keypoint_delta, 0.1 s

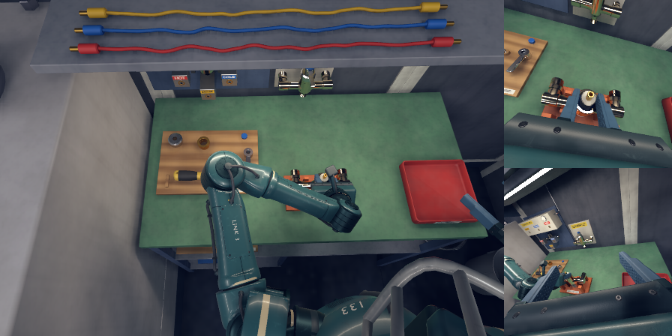R 491 608 216, -39 29 87, 92 12 37, 110. L 216 859 347, -2 68 73, 100 0 2, 30. Base. Camera 994, 0 91 40, 100 -1 0

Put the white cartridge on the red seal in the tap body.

R500500500 L499501501506500499496500499 B500500500
